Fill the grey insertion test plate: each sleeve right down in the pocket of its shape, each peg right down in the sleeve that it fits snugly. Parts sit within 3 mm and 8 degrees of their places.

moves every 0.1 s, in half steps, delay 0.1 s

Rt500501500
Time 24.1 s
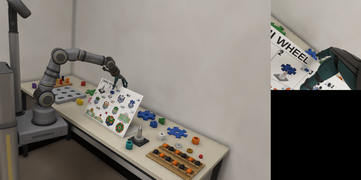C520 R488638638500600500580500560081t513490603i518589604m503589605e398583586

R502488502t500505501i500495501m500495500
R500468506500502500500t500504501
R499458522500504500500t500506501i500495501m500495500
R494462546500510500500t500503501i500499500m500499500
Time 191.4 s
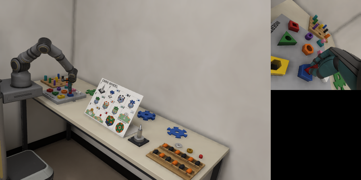C520 R384683710502600501467500594007t512529604i518546605m503550606e355582646

R502516500
R502512500
R500508500
hold
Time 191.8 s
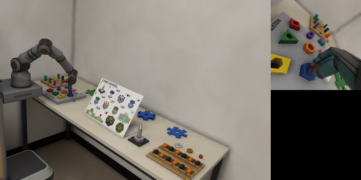C520 R384686710502600501467500594007t512529604i518546605m503550606e356584645

Rt501513496i499493497
Rt501514495i499492497m501494498
Rt501516494i499491496m501494497
Rm500497498
Rt500510497i499498500m500494497
Rt500494502i499514504m501489488
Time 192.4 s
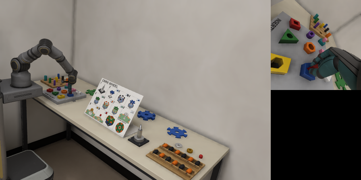C520 R384686709502600501467500594006t512529604i518545605m503550605e356584645

Rt500477502i497531502m502483472
Rt499465500i498537499m502488463
Rt500469498i497527498m501496470
Rt501481497i496518496m501501482
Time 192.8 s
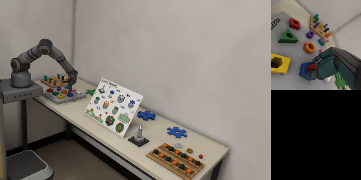C520 R384686710502600501467500594039t512505606i516577607m505536574e356584645

Rt501490497i497508497m500500493
hold
hold
Rm500500499
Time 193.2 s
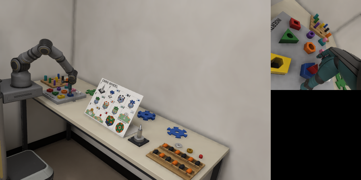C520 R384686710502600501467500594058t513491603i513586605m505537563e356584645

R500492502t500509501i500495500
R500472502t500515501i500490500
R496452506t500517501i500489500
R487442514t500514501
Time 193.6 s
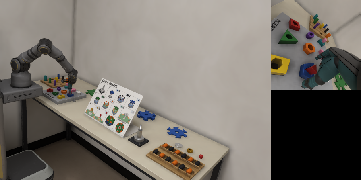C520 R384683710502600501467500594041t513503604i513575606m505537562e354582646

R475446531500498500500t500507500i500493499
R452460554500494500500t500506500i500496500
R431472577500490500500t500504500i500495500
R412480599500488502500t500501500i500499500
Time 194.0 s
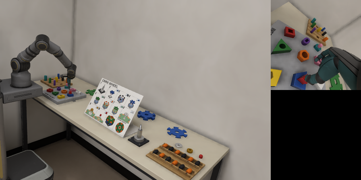C520 R379676715503600501465500594030t513511604i513570605m505537562e351578647

R401482610500486502500t500505500i500494500m500500499
R395484616500484502500t500501500i500497500m501500500
R395486618500482502500t500505500i500494500m500500499
R393490620500482502500t500499500i499500500m500500501
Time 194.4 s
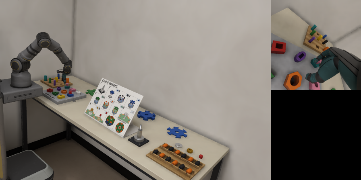C520 R364673733502600500458500591025t513514604i513565605m506537562e350575656

R395494620500482502500i500501500
R393498618500484502500
R397504614500484502500
R406508604500488502500
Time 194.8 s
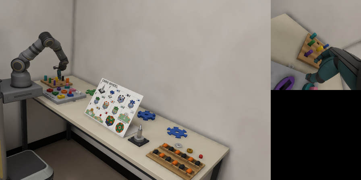C520 R347672752501600500449501586026t513513604i513566605m505537563e349576670

R420516587500490500500
R441526564502494500500
R464530539502496500500
R483524519
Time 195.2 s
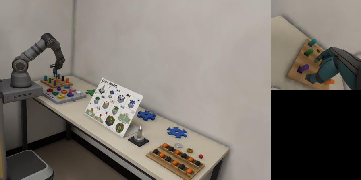C520 R334676767500600500445500583026t513513604i513566605m505537563e348580686

hold
hold
hold
R500518498t500502500i500498500
